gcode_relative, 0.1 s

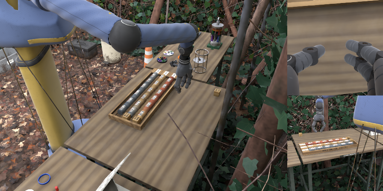R 793 -239 108, 0 7 -100, 60 79 6, 38, tips 0 -31 176, 15 30 178, -15 30 178. Base. Camera 605 -1410 953, -3 79 -61, 100 1 -4

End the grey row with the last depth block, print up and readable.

G91 G1 X26.7 Y6.8 Z-0.1 A-0.2 B0.4 C-9.2 S38.6
